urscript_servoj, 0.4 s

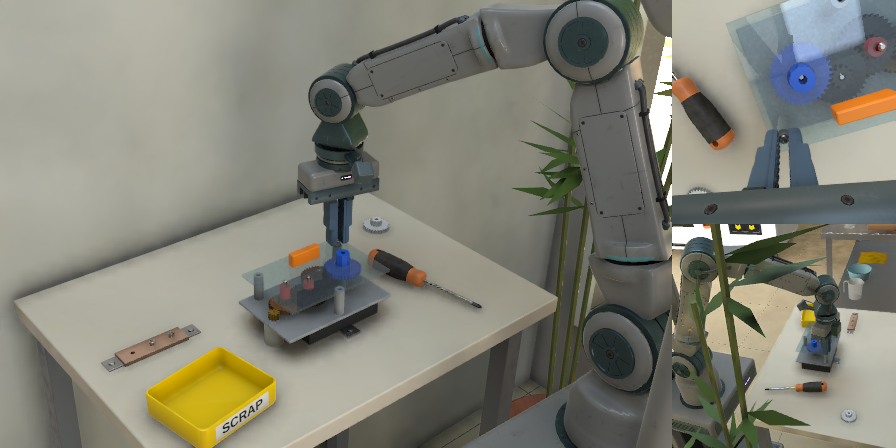R joints 0 15 24 105 -7 62 -143, 486 155 946, -1 0 -100, 19 98 -1, 8. Torso joints 398. Camera -422 875 1617, 68 -54 -49, -61 -79 2
servoj([-0.0006, 0.2698, 0.4158, 1.8277, -0.1233, 1.0785, -2.4913])
rq_move(236)
set_torso([0.398])

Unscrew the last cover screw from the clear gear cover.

servoj([-0.0110, 0.2655, 0.4004, 1.8321, -0.1152, 1.0705, -2.3945])
rq_move(202)
